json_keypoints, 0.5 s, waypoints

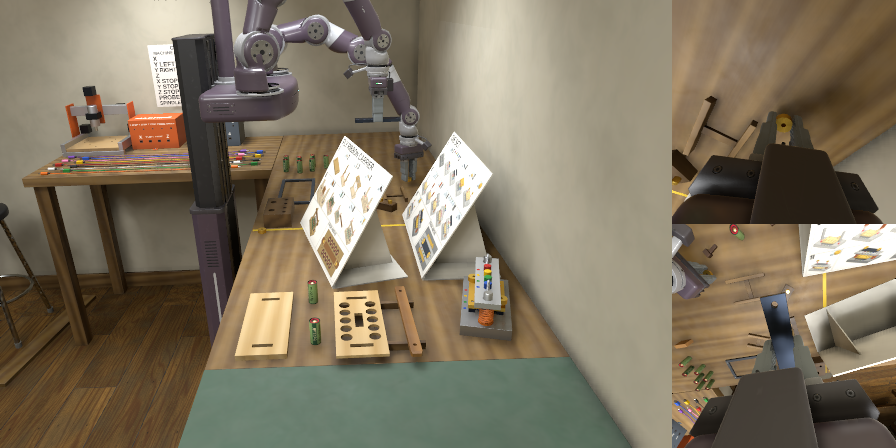R 399 -49 1161, 0 0 -100, 0 -100 0, 28. L 529 164 896, 0 -1 -100, 91 42 0, 23. Base. Camera 258 -1671 1488, 0 92 -39, 100 -2 -3
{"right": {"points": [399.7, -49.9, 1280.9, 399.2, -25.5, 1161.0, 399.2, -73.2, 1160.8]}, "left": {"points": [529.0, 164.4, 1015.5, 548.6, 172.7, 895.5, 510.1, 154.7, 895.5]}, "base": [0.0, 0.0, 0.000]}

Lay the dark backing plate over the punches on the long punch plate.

{"right": {"points": [398.8, -50.3, 1282.1, 398.4, -31.8, 1162.2, 398.5, -67.8, 1162.0]}, "left": {"points": [506.4, 204.3, 1129.7, 520.5, 211.2, 1009.6, 491.1, 197.4, 1009.8]}, "base": [0.1, 0.1, 0.000]}
